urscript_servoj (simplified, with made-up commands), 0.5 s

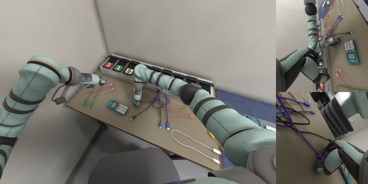R joints 67 23 -60 57 136 -118 -84, 470 -64 759, 3 10 -99, -97 25 0, 13, tips 14 22 90, 15 57 90, 6 37 62. L joints 45 45 -20 126 92 -99 4, 468 128 966, 41 7 -91, -17 98 0, 13, tips 14 -22 91, 15 -57 92, 5 -37 63. Torso joints 218. Base. Head -9 46. Camera 152 -11 1330, 57 -10 -82, -15 -99 2
right: servoj([1.1688, 0.3980, -1.0403, 1.0032, 2.3727, -2.0663, -1.4699])
right: rq_move(215)
right: set_thumb([0.014, 0.022, 0.090])
right: set_index([0.015, 0.057, 0.090])
right: set_middle([0.006, 0.037, 0.062])
left: servoj([0.7850, 0.7929, -0.3550, 2.2028, 1.6084, -1.7194, 0.0665])
left: rq_move(214)
left: set_thumb([0.014, -0.022, 0.091])
left: set_index([0.015, -0.057, 0.092])
left: set_middle([0.005, -0.037, 0.063])
set_torso([0.218])
set_base([0.000, 0.000, 0.0000])
set_head([-0.1487, 0.7982])

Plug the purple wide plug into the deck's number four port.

right: servoj([1.1674, 0.3932, -1.0399, 0.9917, 2.3662, -2.0655, -1.4793])
right: rq_move(239)
right: set_thumb([0.015, 0.028, 0.090])
right: set_index([0.015, 0.051, 0.092])
left: servoj([0.7873, 0.7909, -0.3562, 2.1977, 1.6079, -1.7191, 0.0641])
left: rq_move(199)
left: set_thumb([0.013, -0.018, 0.091])
left: set_index([0.014, -0.060, 0.092])
set_base([0.000, 0.000, 0.0001])
